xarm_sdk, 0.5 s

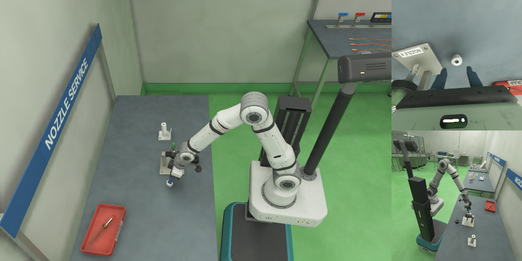R 56 -520 74, -1 -38 -93, 100 -2 0, 48. Base. Camera 848 -293 1244, -69 -9 -72, -14 99 0
arm.set_servo_cartesian([56.0, -519.6, 73.9, -179.8, 22.2, 89.2])
arm.set_gripper_position(372)
base.move(0.0, 0.0, 0.0)

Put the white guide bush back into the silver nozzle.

arm.set_servo_cartesian([55.7, -520.0, 56.5, -179.7, 21.8, 89.8])
